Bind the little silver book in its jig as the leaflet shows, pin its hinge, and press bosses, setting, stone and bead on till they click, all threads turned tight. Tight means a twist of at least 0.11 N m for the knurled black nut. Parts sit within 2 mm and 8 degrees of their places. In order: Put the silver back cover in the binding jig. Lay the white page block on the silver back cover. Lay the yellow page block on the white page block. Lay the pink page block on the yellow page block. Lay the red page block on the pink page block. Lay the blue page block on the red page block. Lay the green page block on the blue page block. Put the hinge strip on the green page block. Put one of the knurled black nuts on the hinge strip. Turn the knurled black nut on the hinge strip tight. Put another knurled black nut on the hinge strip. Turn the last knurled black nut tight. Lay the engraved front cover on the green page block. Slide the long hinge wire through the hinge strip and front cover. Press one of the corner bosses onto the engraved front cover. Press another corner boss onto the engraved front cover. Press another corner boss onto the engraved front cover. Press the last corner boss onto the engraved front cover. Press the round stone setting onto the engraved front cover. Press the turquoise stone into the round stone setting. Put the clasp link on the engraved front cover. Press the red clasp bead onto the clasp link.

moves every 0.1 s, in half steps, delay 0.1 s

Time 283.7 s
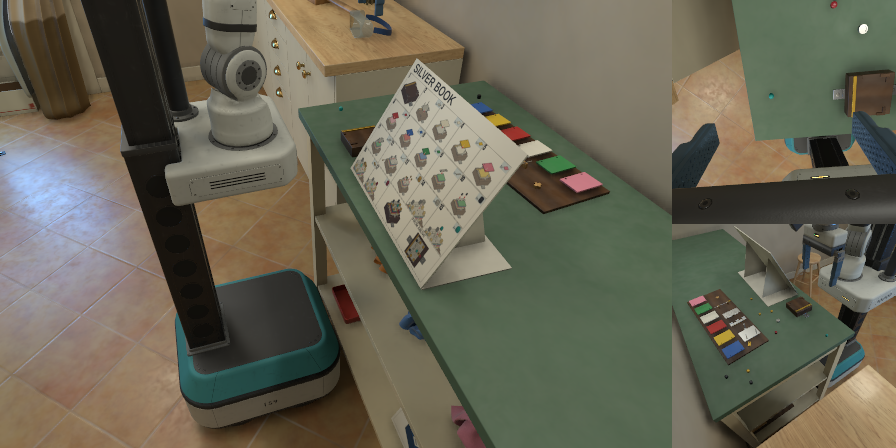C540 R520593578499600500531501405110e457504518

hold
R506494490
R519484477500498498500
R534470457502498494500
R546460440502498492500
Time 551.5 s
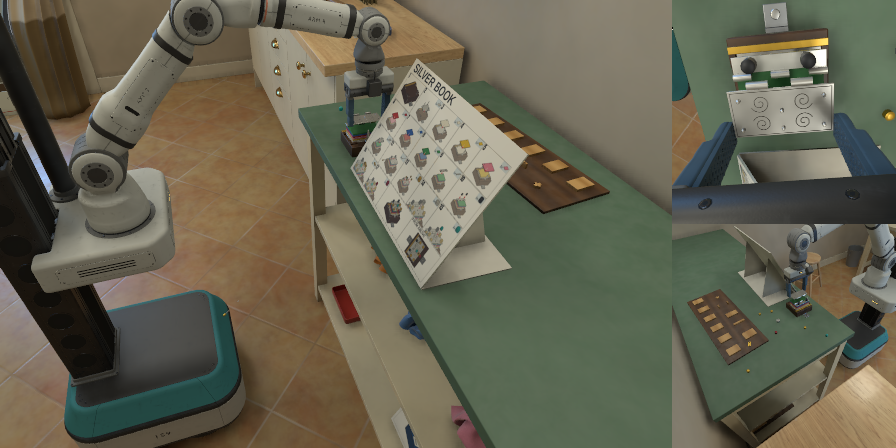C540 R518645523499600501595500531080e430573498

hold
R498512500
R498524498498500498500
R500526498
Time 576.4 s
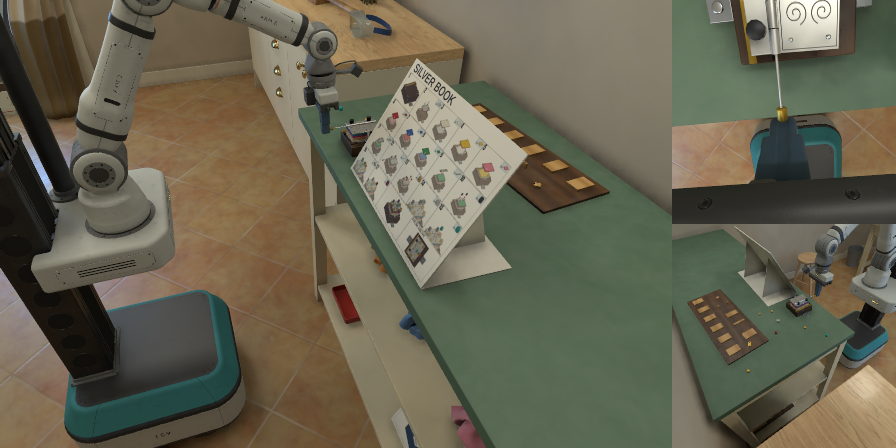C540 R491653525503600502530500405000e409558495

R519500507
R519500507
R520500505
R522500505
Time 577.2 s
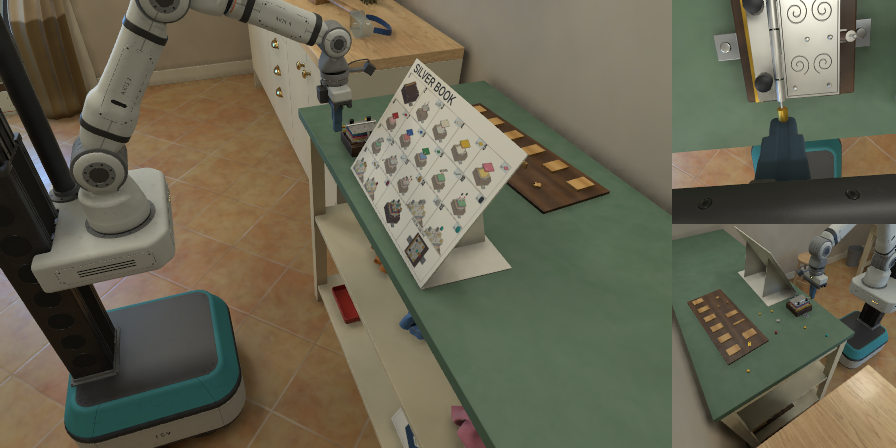C540 R499653528503600502530500405000e416562497

hold
hold
hold
R502498500
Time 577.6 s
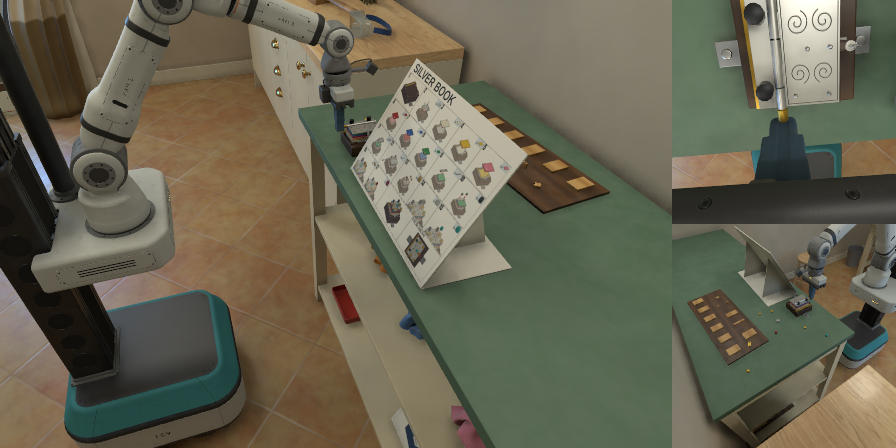C540 R500653528503600502530500405000e417563498

hold
hold
R502500500
hold
hold
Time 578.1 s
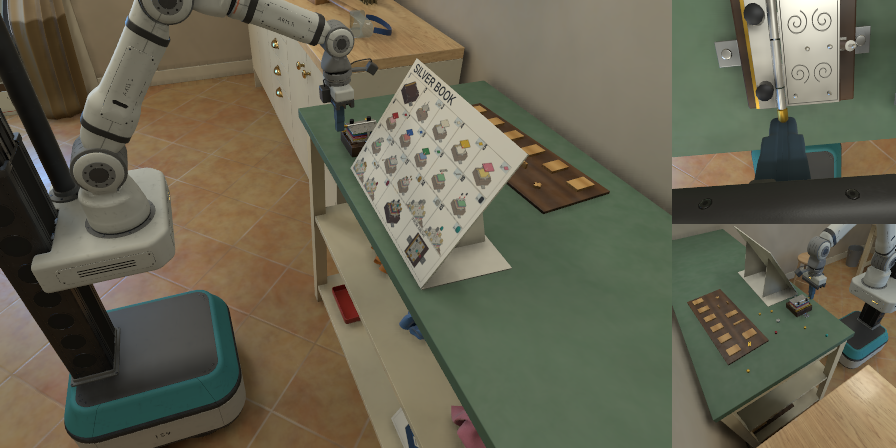C540 R500653528503600502530500405000e417563498

hold
R498500498
R494496497500498498500
R492476497
R496456501500502500510
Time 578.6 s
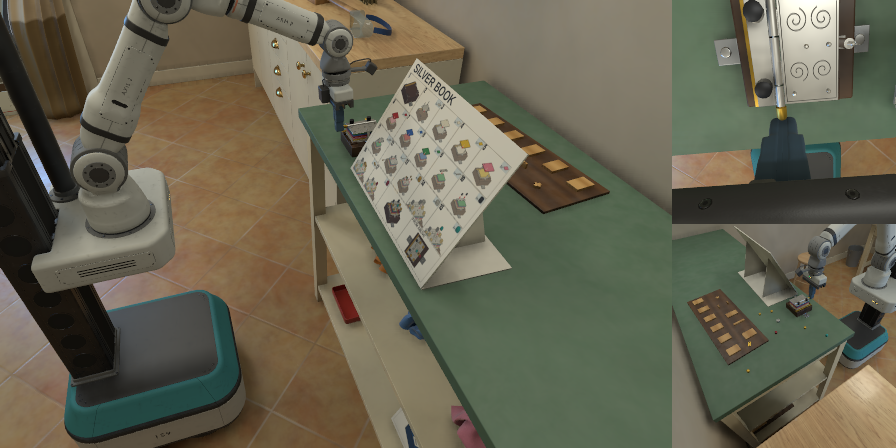C540 R500653528504600502531500405000e416563497

R508454513500516502509
R518466531500536502525
R533488553500562502500
R543502569500584502522
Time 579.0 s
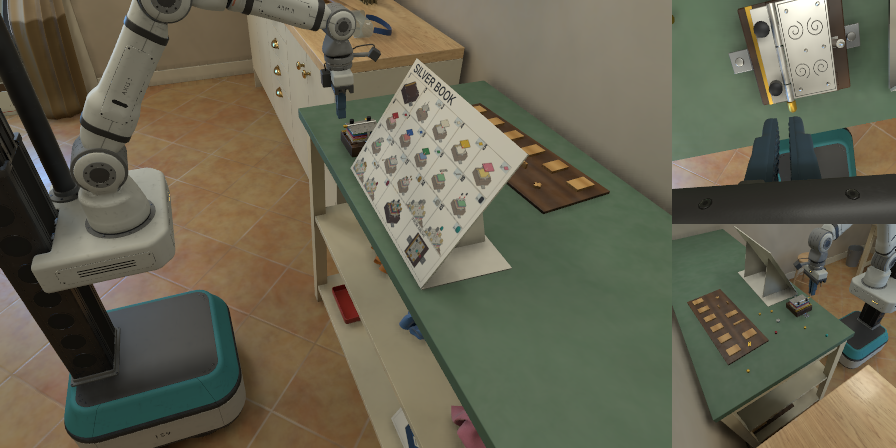C540 R502644532503600501513500401011e416563498

R549510580502596502500
R549510582502600502500
R545516579502602500500
R544530573502600500500
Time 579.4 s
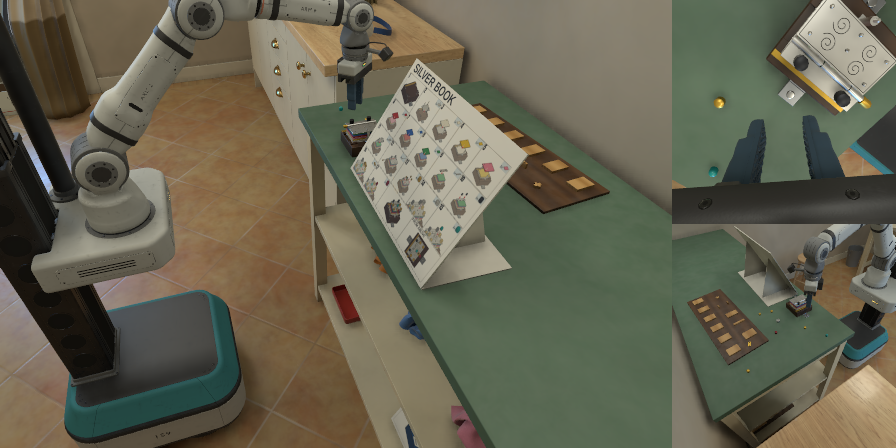C540 R512646549501600499447500415030e427574508

R537546564502590500500
R531554551502578498500
R520548533502552498500
R510534516502526498500
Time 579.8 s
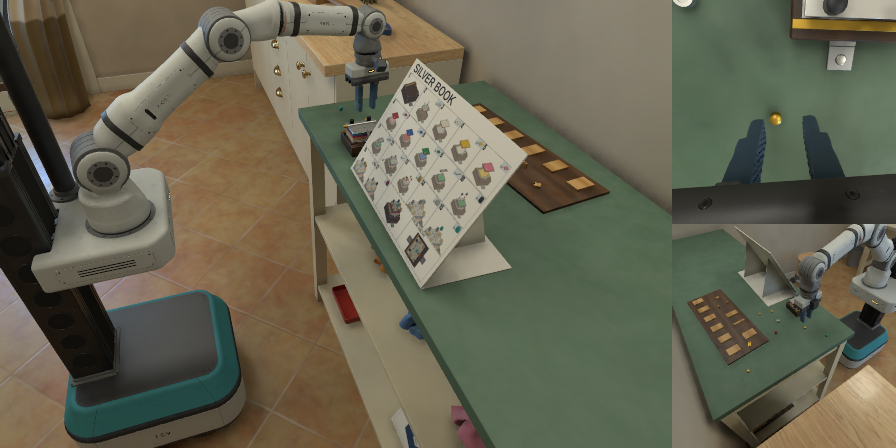C540 R519656561500600499408499462030e438589517

R503518505
R500510502
R500502500500500500500
hold
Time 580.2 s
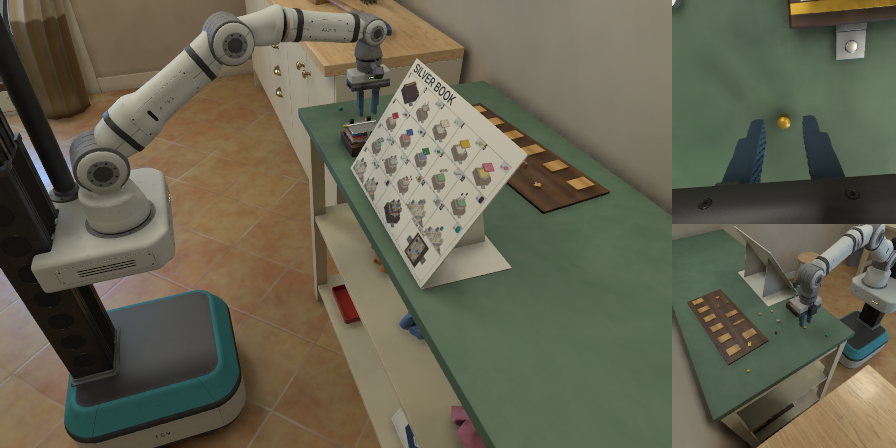C540 R520659562500600500405500468030e439592519

hold
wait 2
R500516500500500500497
R500532502500500500496
R500532502
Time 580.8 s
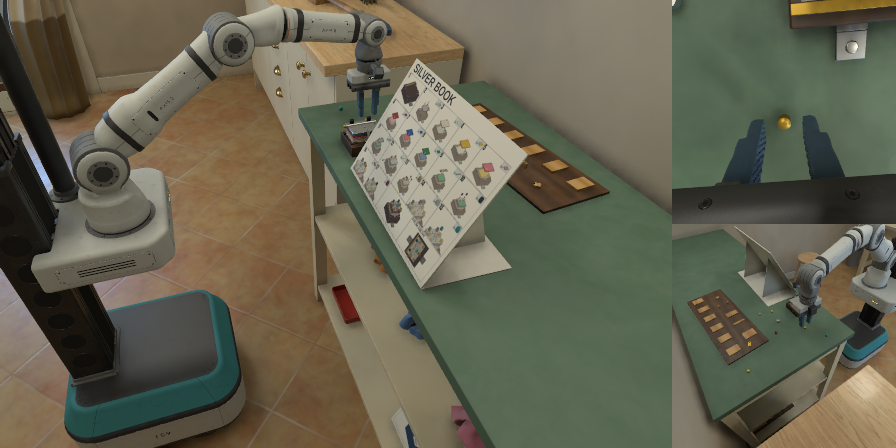C540 R520660562500600500405500468030e439593519

R498518500
hold
hold
R500500500
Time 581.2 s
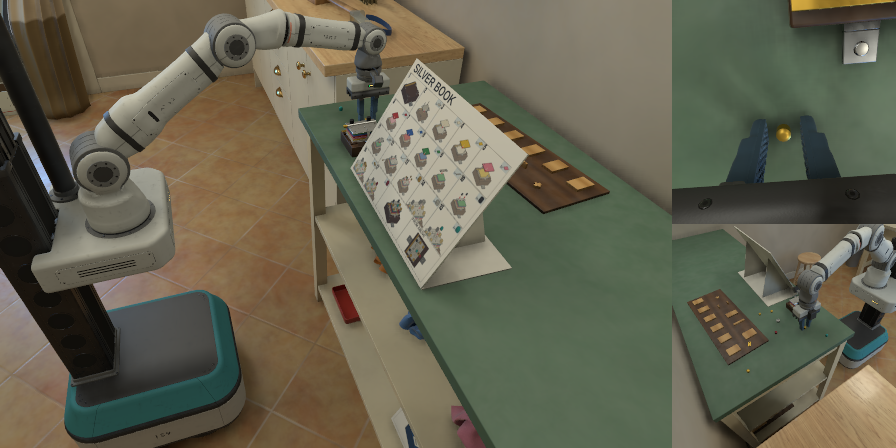C540 R520665563500600500405500468026e440593519

hold
hold
hold
R500498500500500500474
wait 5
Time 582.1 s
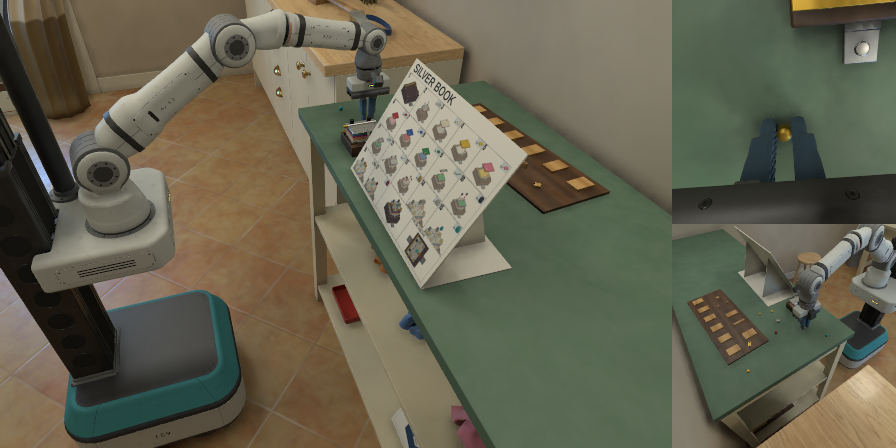C540 R520665563500600500405500468011e440594519

R500488500
R500468498
R501446482
R504434454
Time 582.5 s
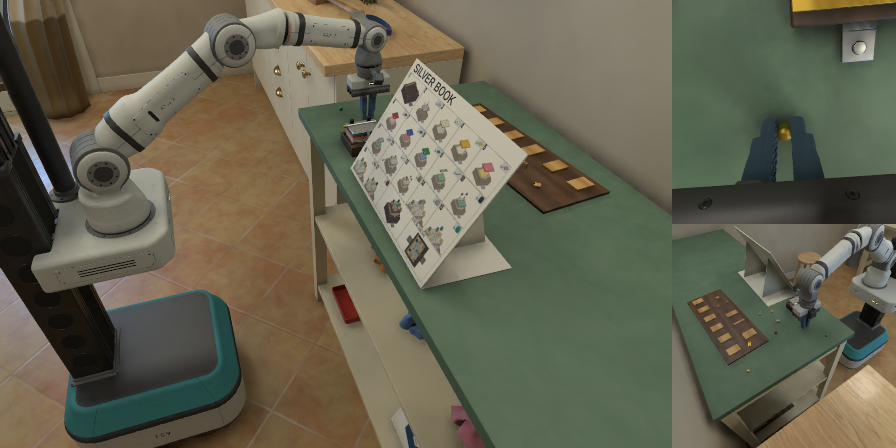C540 R520662563500600500405500468011e440593519

R507434434
R506442430500502500500
R505456434
R507466438
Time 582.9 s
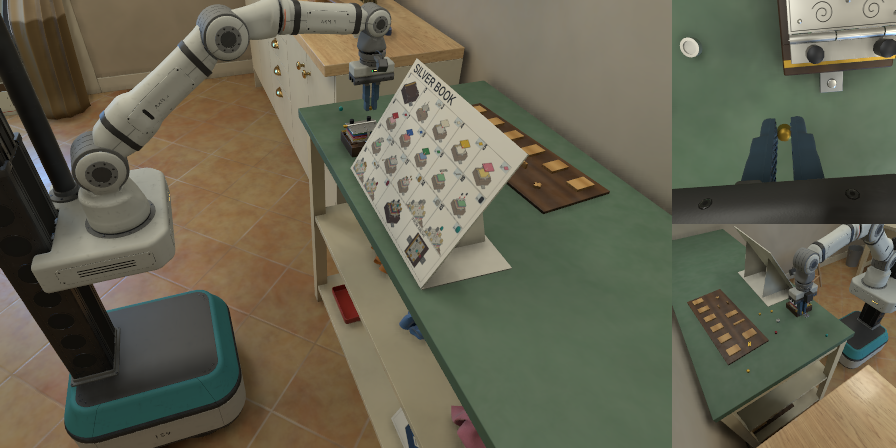C540 R522649551500600500405500469011e437586512

R507478436
R508488430
R507498438
R504514460
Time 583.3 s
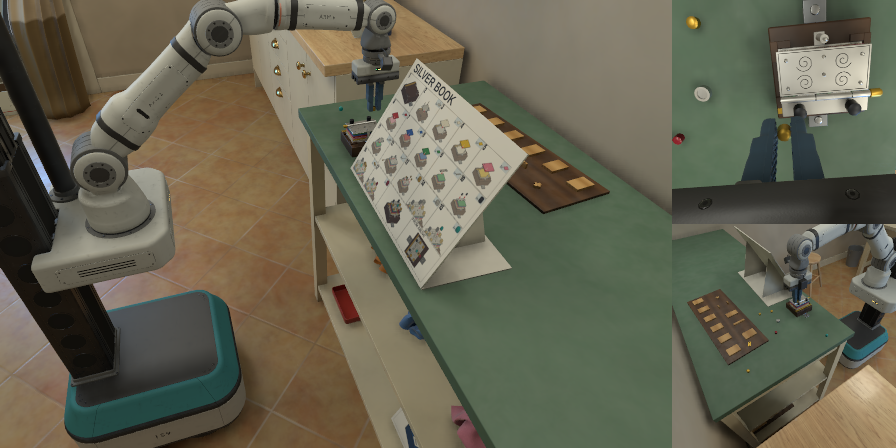C540 R523644537500600500405500469011e436581505

R500518484
R501512496
hold
hold
